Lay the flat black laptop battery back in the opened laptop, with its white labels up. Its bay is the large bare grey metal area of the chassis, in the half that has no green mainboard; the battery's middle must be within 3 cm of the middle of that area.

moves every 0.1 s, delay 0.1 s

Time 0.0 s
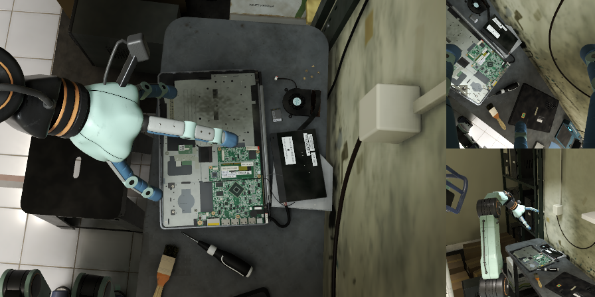C579 R488634277568573496526470408142t500418647i571541647m429541647e396579208

hold
R503503500503501501500
R508507500508502503500
R513513500514503506500
R518518501520505508500
R522521501523507508500
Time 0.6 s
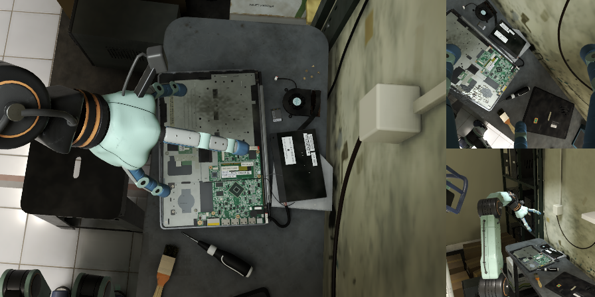C579 R492639277563577505524487404142t500418647i571541647m429541647e398579207

R523523501524508507500
R523524501526510506500
R523525501526511506500
R523527501525512505500
R523528502524514505500
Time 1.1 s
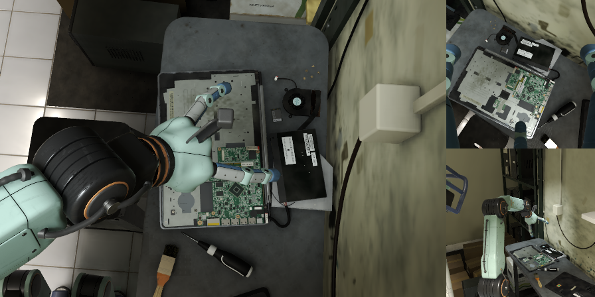C579 R504652279557576531505535406142t500418647i571541647m429541647e404580206

R522528502523515504500
R523530502522516503500
R523531502521518501500
R523533503520519500500
R523535504519520499500
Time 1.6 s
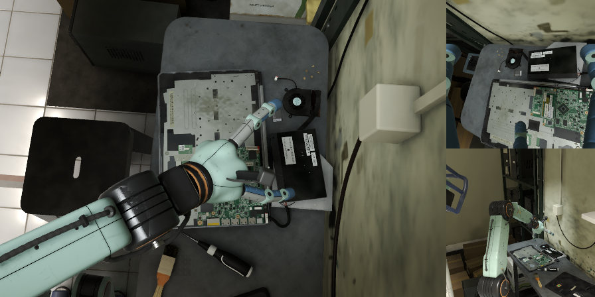C579 R517668280564564543476570433142t500418647i571541647m429541647e413585210

R524535503518521498500
R525537503516523497500
R524536505515523495500
R523537505514523494500
R521535505512522493500
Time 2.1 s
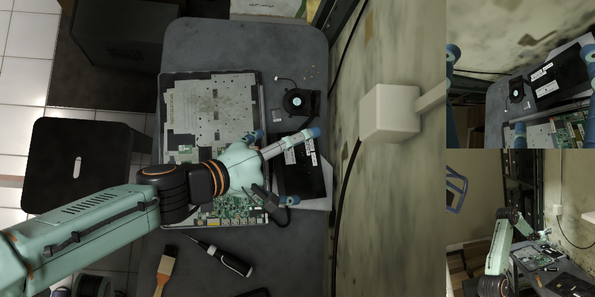C579 R532687282583547530460587472142t500418647i571541647m429541647e425600222

R516528504509517494500
R511521504507512495500
R506512503504508497500
hold
R500500501
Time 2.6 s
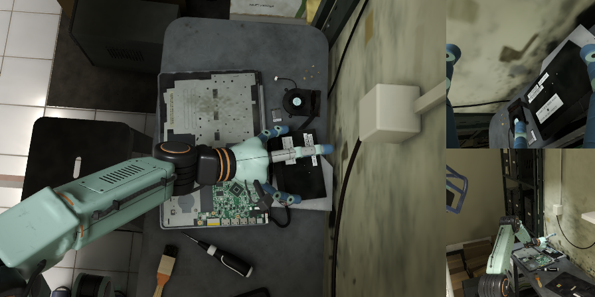C579 R539699283592538513463593494142t500418647i571541647m429541647e432617233

hold
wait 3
Rt500495497i505503497m495503497
Rt500485491i513508492m487508492
Rt500477485i521512486m479512486
Rt500478483i520512484m480512484
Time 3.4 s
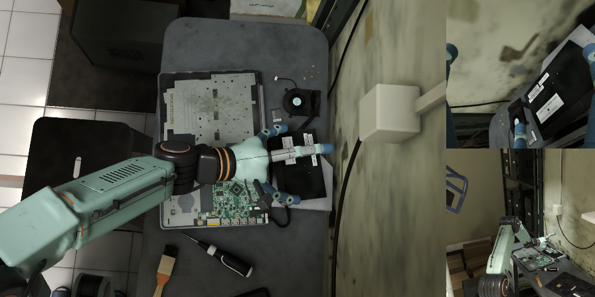C579 R539698283592538513463593494142t500413644i575543644m425543644e432617233

Ri514508488m486508488
hold
hold
hold
R504503500
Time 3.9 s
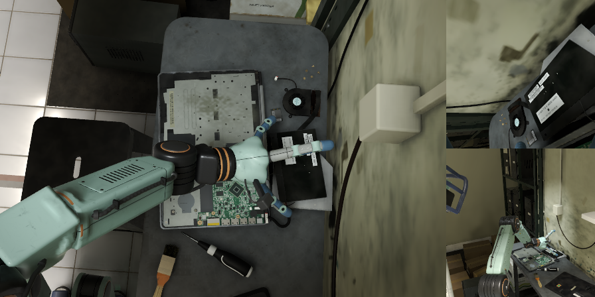C579 R539698283592538513463593494142t500391627i595555629m405555629e432617233

R508506501
R510509501
R510510501500501500500t500506505i494497504m506497504
R507512501t500512510i489493508m511493508
R504513500t500512510i489493508m511493508
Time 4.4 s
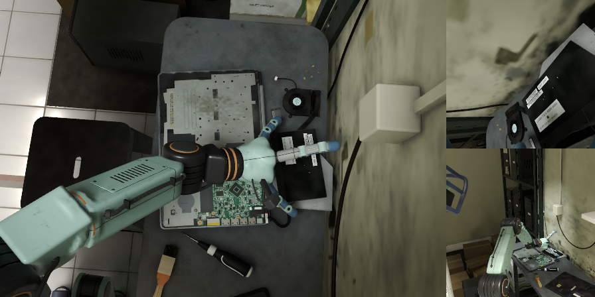C579 R543702283592538513463593494142t500392628i594555630m406555629e435621234

R501511500t500512509i490494508m510494508
R500509500t500511508i491495507m509495507
R499505500t500511507i489494508m511494508
R498502500t500510506i489494507m511494507
R498501500t500509504i500501500m500501499
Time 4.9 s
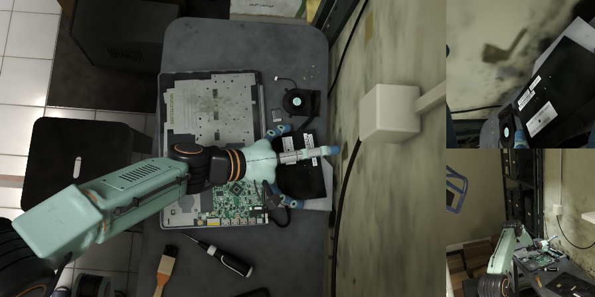C579 R543707283592538513463593495142t500411642i580546641m420546641e436625235

R499501500t500507503i501502499
R499502500t500506501m499503498
R498502500t500505500
R498501500m500502500
R498501500t500502500
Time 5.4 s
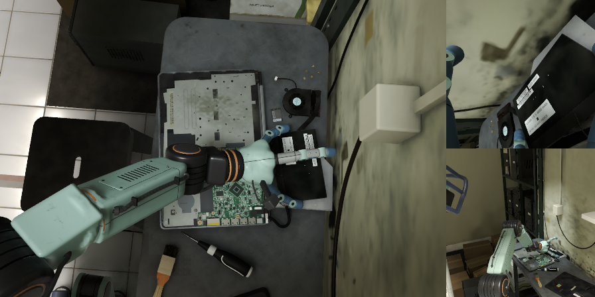C579 R543708283592538513463593495142t500422647i580544641m419545640e436625235

R497502500
R497502499
R497502499
R497502500t500499500
R497503500t500495500i489497505m511496505
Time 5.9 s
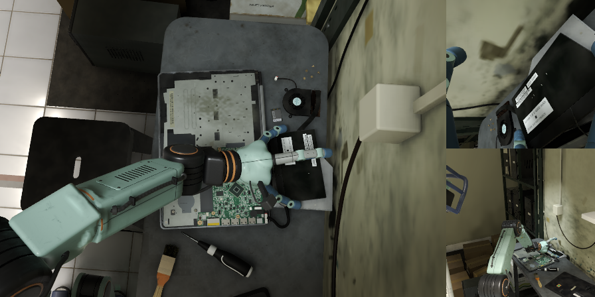C579 R542708283592537513463593494142t500424647i580543642m418545640e436625235

R497503500t500505502i476490508m523489509
Rt500518505i463483510m536482511
R499501500t500522504i460482509m539482510
R499501499t500520503i460485506m540482508
Ri463488505m535488505
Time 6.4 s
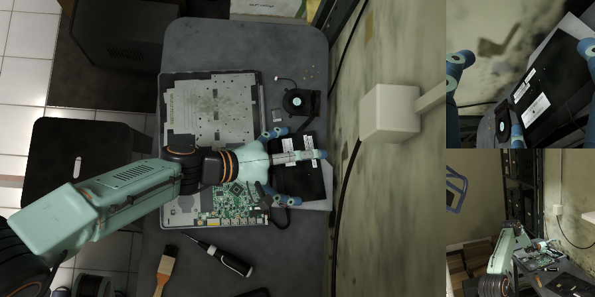C579 R540709283592538513463593494129t500437651i571531647m429533646e435625236

Rt500506501m536490505
R499499500
Ri463491504
hold
hold
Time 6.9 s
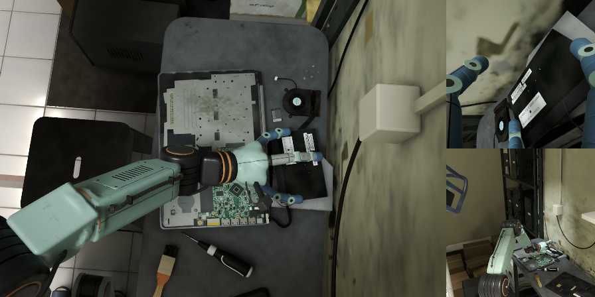C579 R540709283592538513463593495120t500448652i570528648m428530647e435624236

hold
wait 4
R500498500
R499497500
R499497500
R499497500
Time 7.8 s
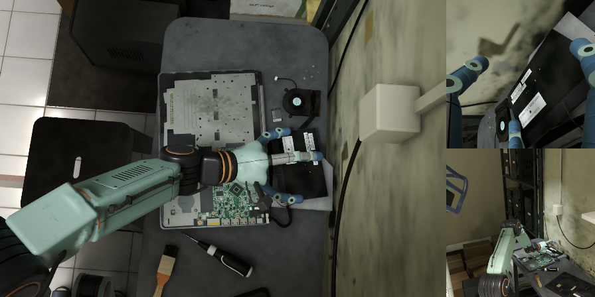C579 R540708283592538513463593495120t500448652i570528648m428530647e435624236

R499496499
R498494499
R498492500
R498490500
R497489500
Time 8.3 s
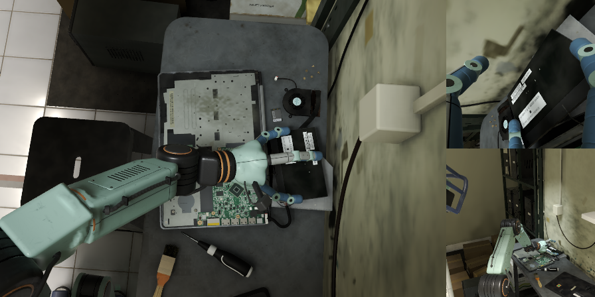C579 R539706283592538513463593495120t500448652i570528648m428530647e434622235

R497489499
R498490500
R499492500
R499496500
hold
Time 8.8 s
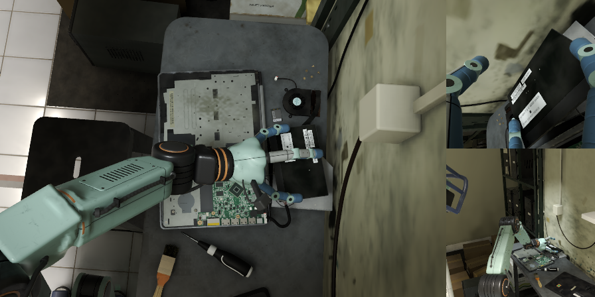C579 R538701283592538513463593495120t500448652i570528648m428530647e432618234

hold
hold
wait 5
R493499505
R485499511500501500500
R478499517
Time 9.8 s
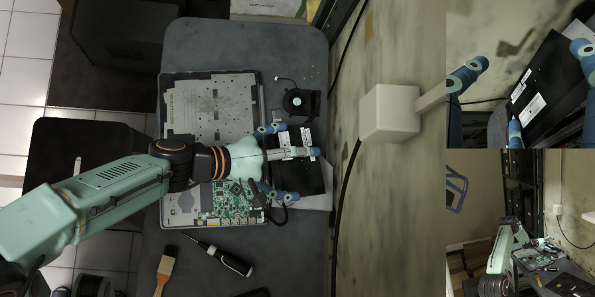C579 R536700284592538512462593495120t500448652i570528648m428530647e431617234

R472499522500502501500
R467499526
R464499529500502501500
R463499529500502502500
R462500529500502502500
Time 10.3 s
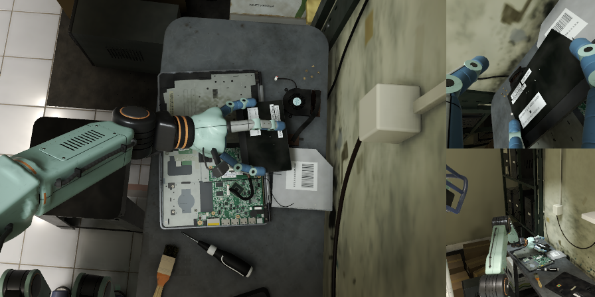C579 R518700297591539509461592496120t500448652i570528648m428530647e423617240

R463499529500502501500
R464501529500502501500
R470505524500502501500
R479510516
R489516509
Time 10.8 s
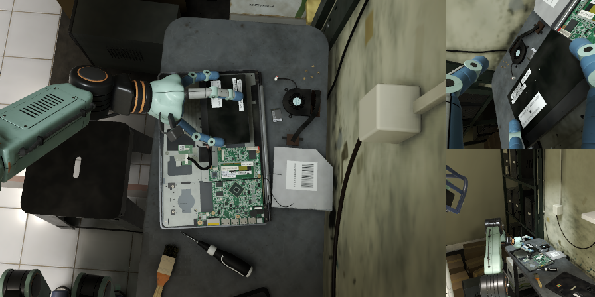C579 R500702311591542506458591498120t500448652i570528648m428530647e413621247

R496517503
R499515500
R500510500
hold
hold
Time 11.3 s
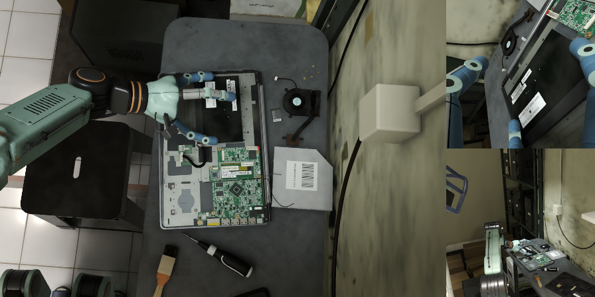C579 R498709313591542506459591498120t500448652i570527648m428529647e412627250

hold
R500500500500501500500
hold
hold
hold
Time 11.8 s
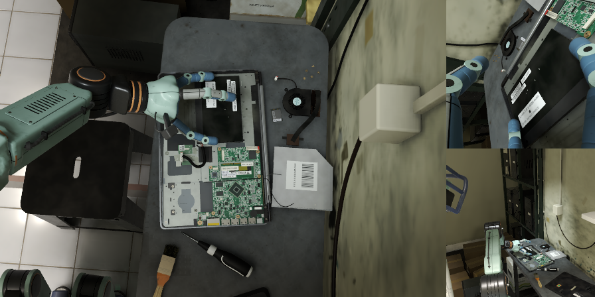C579 R498709313591542505458591498119t500448652i570527648m428529647e412627250

hold
Ri466487504m533487505
R501499500t500492499i475492504m525491505
R503496500t500474495i494504501m507503501
R504494500t500464490i510516494m492513495
R504493500t500469490i514518491m488516492
R504492500t500481492i513519491m489517492
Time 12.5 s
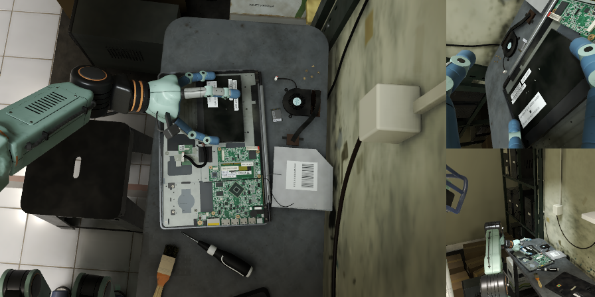C579 R499708313591542505458591498136t500426648i570530648m428532646e412626250

R503489500i506511495m495510496
R501484500t500496498i500505498m500505499
R498478498t500499499i499500500
R495474495
R489474489
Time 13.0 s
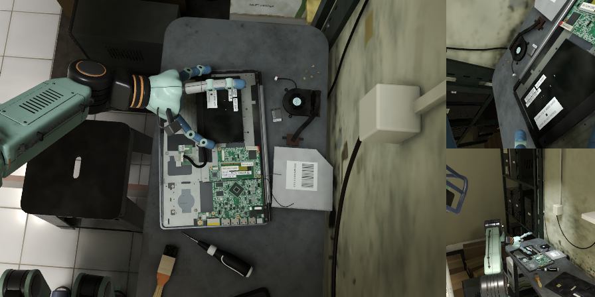C579 R500700313591542505458591498142t500407640i580547640m419547640e412621248

R483474485
R483477484
R485480485
R489486489
R493491493
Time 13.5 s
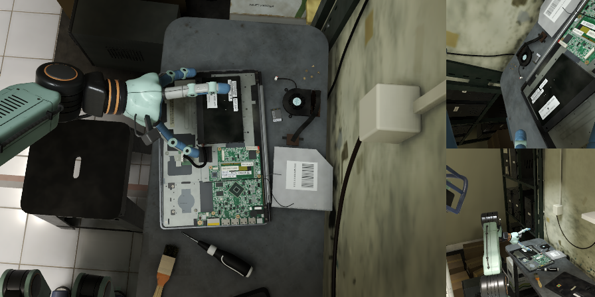C579 R492687305591541506459591498142t500407640i581547640m419547640e406607240

R496495497
R499498499
hold
hold
hold
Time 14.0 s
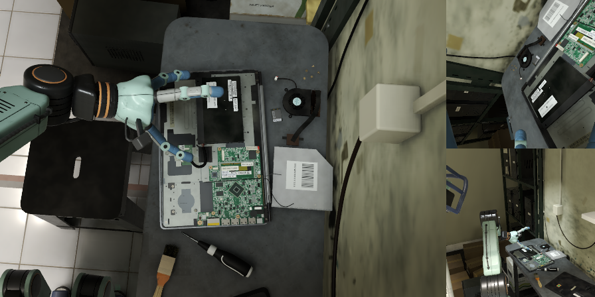C579 R490684303591542505458591498142t500407640i581547640m419547640e405604238

hold
hold
hold
hold
hold
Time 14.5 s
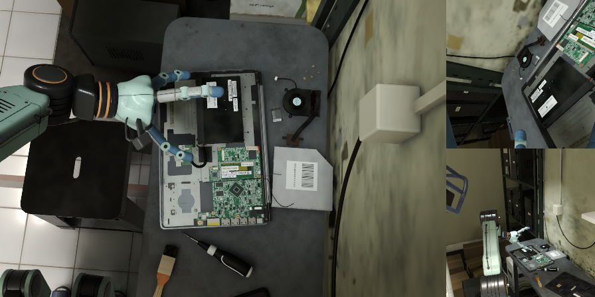C579 R490684303591542505458591498142t500407640i581547640m419547640e405604238

done
